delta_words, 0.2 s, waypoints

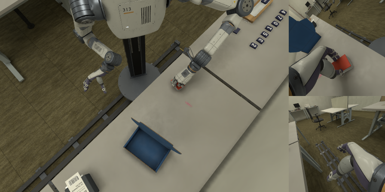R -303 898 355, -9 72 -69, -99 0 13, 96, tips 15 -12 123, 21 106 124, 4 106 125, -13 107 122, -28 104 102. L 200 962 436, 1 100 0, 83 -1 56, 38, tips 15 -21 125, 24 -76 126, 6 -73 126, -10 -40 66, -21 -39 60. Base. Camera 1013, -2 94 33, 100 2 0

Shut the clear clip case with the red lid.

R right 0 L up 7 tipaway 0 open 2t499502500i500501500m500501500r500500500l500500500 B500500500
